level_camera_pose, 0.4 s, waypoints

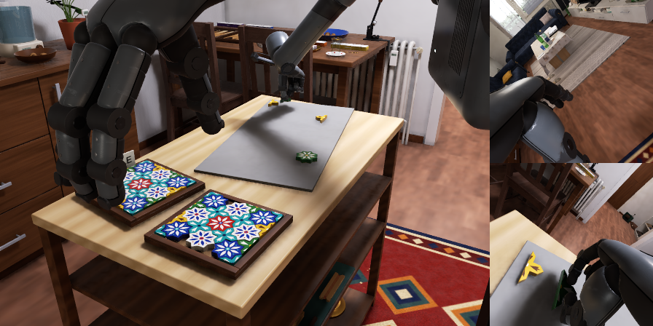R 141 462 1445, 0 100 1, 54 -1 84, 4, tips 17 30 108, 25 57 109, 6 44 70, -13 40 61. L -66 123 289, 0 100 -1, 63 0 77, 96, tips 17 13 122, 29 -106 123, 6 -107 125, -18 -107 121. Base. Camera 1285, -1 44 90, 100 1 0
R535616611500600501554499584004t500500500i500500500m500500500r500500500 L484531322500600499563500577096t500500500i500500500m500500500r500500500 B500500500

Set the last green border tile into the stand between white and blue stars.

R527612587500600500539500592000t501507497i500493497m500500497r500500497
